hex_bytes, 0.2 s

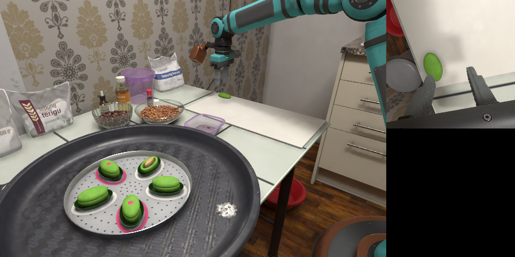R 119 354 1120, 0 100 0, -65 -1 -76, 49. Camera 449, -1 46 89, 100 2 0

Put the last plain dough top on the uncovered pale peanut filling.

7E06EA8EF8008008008E6
